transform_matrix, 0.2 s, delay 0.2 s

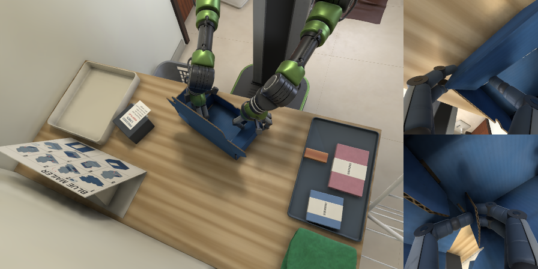R 533 -117 31, 39 10 -92, 54 78 31, 0, tips 0 -4 123, 12 9 131, -12 10 129. L 495 94 43, 1 -1 -100, 47 -88 1, 52, tips 0 40 137, 12 -32 145, -12 -25 138. Base. Camera 856 230 884, -28 -33 -90, -43 88 -19
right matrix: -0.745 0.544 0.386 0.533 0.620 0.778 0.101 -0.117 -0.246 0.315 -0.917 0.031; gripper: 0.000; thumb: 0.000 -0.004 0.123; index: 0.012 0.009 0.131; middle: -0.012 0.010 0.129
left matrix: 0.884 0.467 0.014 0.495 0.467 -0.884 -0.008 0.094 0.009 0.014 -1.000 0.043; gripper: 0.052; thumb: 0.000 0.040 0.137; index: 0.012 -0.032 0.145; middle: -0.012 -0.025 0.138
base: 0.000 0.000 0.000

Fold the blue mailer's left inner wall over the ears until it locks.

right matrix: -0.745 0.549 0.378 0.532 0.623 0.776 0.102 -0.120 -0.237 0.311 -0.920 0.021; thumb: 0.000 0.009 0.115; index: 0.012 -0.009 0.120; middle: -0.012 -0.007 0.121
left matrix: 0.888 0.459 0.005 0.490 0.459 -0.888 0.002 0.104 0.005 0.001 -1.000 0.033; gripper: 0.037; thumb: 0.000 0.008 0.124; index: 0.012 -0.016 0.142; middle: -0.012 -0.015 0.134
